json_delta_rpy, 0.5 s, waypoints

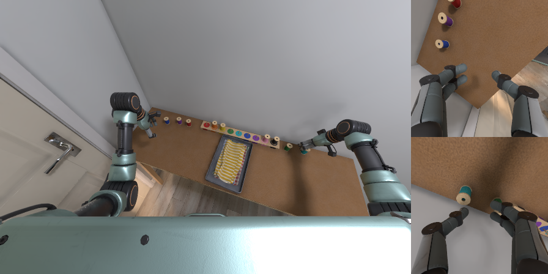R 497 -550 86, 25 6 -97, -22 97 0, 38, tips 0 -28 146, 12 27 146, -12 27 147. L 544 262 173, 22 -6 -97, -95 -25 -20, 44, tips 0 31 146, 12 -30 146, -12 -30 147. Base. Head 0 56. Camera 124 -2 732, 56 0 -83, 0 -100 0

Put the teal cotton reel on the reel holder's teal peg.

{"right": {"position": {"x": 4.9, "y": -35.9, "z": -16.4}, "rotation": {"roll": -0.1, "pitch": -0.3, "yaw": -1.4}, "thumb": {"thumb_x": 0.0, "thumb_y": -0.1, "thumb_z": 0.1}, "index": {"index_x": 0.0, "index_y": 0.6, "index_z": 0.2}, "middle": {"middle_x": 0.0, "middle_y": -0.3, "middle_z": -0.1}}, "left": {"thumb": {"thumb_x": 0.0, "thumb_y": 0.5, "thumb_z": 0.0}, "index": {"index_x": 0.0, "index_y": -0.2, "index_z": 0.0}, "middle": {"middle_x": 0.0, "middle_y": -0.2, "middle_z": 0.0}}, "base": {"forward": -0.1, "left": -0.2, "turn_left": 0.0}}
